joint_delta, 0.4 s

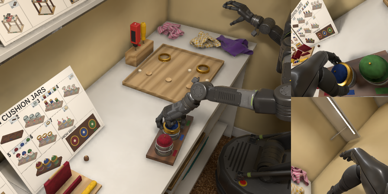R joints -19 10 16 141 3 -18 2, 410 -320 182, 89 -22 -41, 44 9 90, 96, tips 15 -12 123, 21 106 124, 4 106 125, -13 107 122, -28 104 102. L joints 88 98 -99 108 -120 47 -134, 391 545 69, -1 0 -100, -92 -38 0, 67, tips 14 -6 124, 24 -88 125, 6 -88 125, -9 -41 56, -22 -41 51. Torso joints 263. Base. Camera 43 1491 1025, 35 -70 -63, -90 -44 0

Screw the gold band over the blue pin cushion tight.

R499500501500501501500500t500500500i500500500r500500500 L493465513533394646773509t500505500i500495500m500495500r500501504l500501503 B500500500
